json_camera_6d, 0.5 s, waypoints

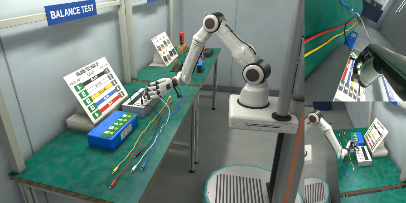R -55 -40 1646, -95 18 25, -17 35 -92, 0, tips 22 53 155, 26 78 159, 9 64 89, -14 61 79, -32 60 72. Base. Camera 756, -5 -91 -42
{"arm": {"position": [-0.055, -0.040, 1.646], "rotation": [0.253, 0.920, 0.299, -0.174, 0.347, -0.922], "gripper": 0.000, "thumb": [0.022, 0.053, 0.155], "index": [0.026, 0.078, 0.159], "middle": [0.009, 0.064, 0.089], "ring": [-0.014, 0.061, 0.079], "little": [-0.032, 0.060, 0.072]}, "base": [0.000, 0.000, 0.000]}

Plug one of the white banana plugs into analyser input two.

{"arm": {"position": [-0.056, -0.058, 1.637], "rotation": [0.251, 0.922, 0.295, -0.180, 0.344, -0.921], "gripper": 0.000, "thumb": [0.025, 0.062, 0.152], "index": [0.028, 0.068, 0.153], "middle": [0.009, 0.064, 0.089], "ring": [-0.015, 0.062, 0.079], "little": [-0.031, 0.059, 0.073]}, "base": [0.000, 0.000, 0.000]}
